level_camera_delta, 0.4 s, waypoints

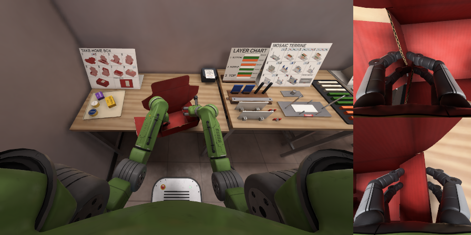R 86 656 485, -28 73 63, 95 11 29, 43, tips 18 -23 146, 18 36 148, -18 41 148, -18 -30 147. L -98 690 394, -5 98 18, 97 0 23, 0, tips 19 -6 138, 18 -20 145, -18 -7 140, -18 6 140. Base. Head 0 57. Camera 726, 0 84 54, 100 0 0

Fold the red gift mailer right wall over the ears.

R502506506505499498494t500505500i500499499m500495499r500502499 L500507499499500500500t500494496i500514496m500513494r500490496 B500500500
